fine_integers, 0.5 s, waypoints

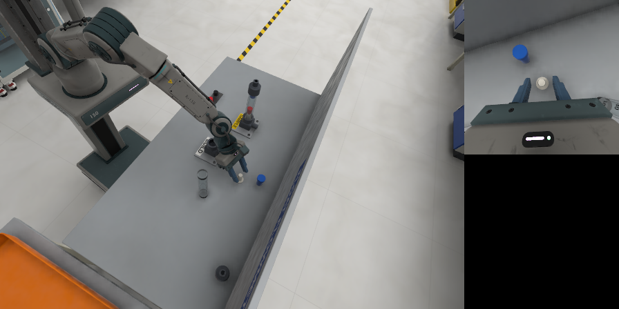R 767 85 894, 53 -5 -85, -9 -100 0, 45. Camera 912 -282 1664, -24 46 -85, 81 58 9
76670,8513,89407,29919,-1313,8576,4464

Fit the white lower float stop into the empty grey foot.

76684,8527,89388,29917,-1317,8577,0
